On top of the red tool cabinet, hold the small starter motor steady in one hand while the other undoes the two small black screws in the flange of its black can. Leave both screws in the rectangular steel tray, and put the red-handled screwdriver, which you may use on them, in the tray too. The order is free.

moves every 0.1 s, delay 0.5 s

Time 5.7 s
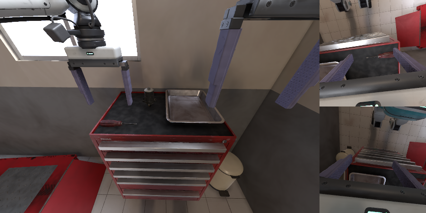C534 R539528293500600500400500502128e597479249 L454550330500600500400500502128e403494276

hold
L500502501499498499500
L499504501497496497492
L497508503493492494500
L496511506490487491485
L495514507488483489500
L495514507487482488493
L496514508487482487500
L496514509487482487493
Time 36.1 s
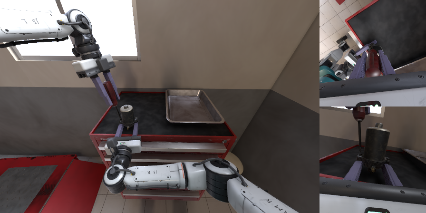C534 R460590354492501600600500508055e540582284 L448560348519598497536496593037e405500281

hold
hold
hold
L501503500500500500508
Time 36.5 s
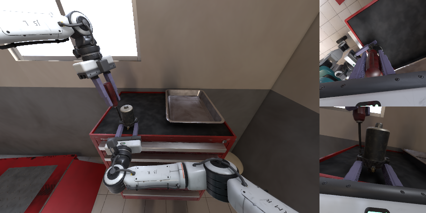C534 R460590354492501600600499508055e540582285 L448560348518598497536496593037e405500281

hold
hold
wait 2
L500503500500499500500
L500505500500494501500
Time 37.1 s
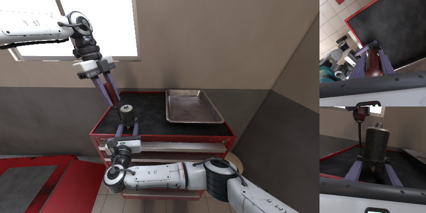C534 R460590354492501600600499508055e540582285 L448560348519598497536496593037e405500282

L500508500499488503500e497503500
L500509500499486503500e497504501
L499510501499486503500
L499510501499486503500
L500510500499486503500
L500509500498486502500
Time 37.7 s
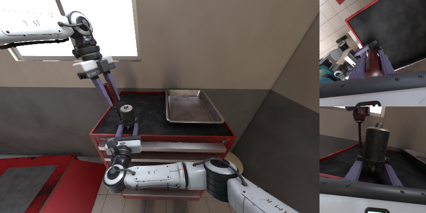C534 R460590354492501600600499508055e540582285 L448561348518598498531497595037e405500282

L500508500498486501508e498506503
L501507499498486501500e496506502
L501505499499487500500
L501504499499492500497
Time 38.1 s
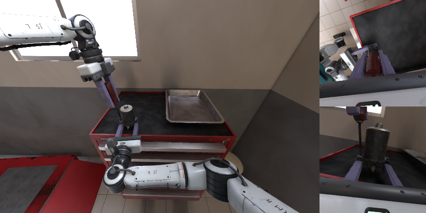C534 R460590354492501600600499508055e540582285 L448563348514599500510499599036e405500281

L501505499
L501506500
L501507500
L501509500
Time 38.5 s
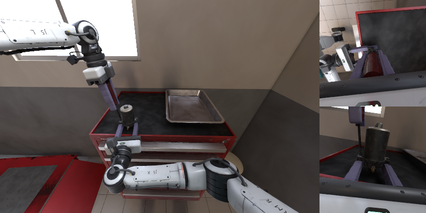C534 R460590354492501600600500508055e540582284 L448567348512599499489502599033e404502282

L501509500
L501509500
L501508500
L500507499
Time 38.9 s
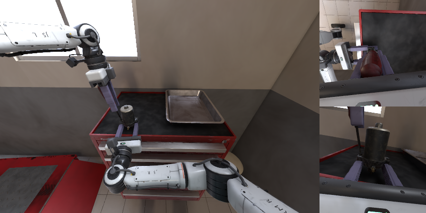C534 R460590354492501600600499508055e540582285 L448568348512599499484502599032e404502282

hold
L500506500
hold
L500506500500500500490
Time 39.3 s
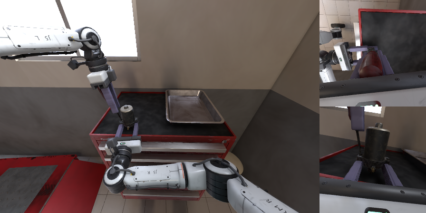C534 R460590354492501600600499508055e540582285 L449570348512599499484503599032e404503283

L500506500500500500490
L500506500500500500490
hold
hold
L500505500
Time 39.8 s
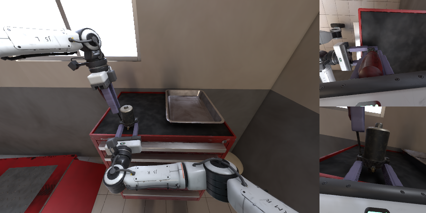C534 R460590354492501600600499508055e540582285 L449570348512599500484502599032e404503283

L500504500
L500501500
L499497500
L498490500
R501499500500500500540 L498482500500501500500
R501500500500500500540 L498476499501505501500
R501500500500500500540 L498473500502510502500
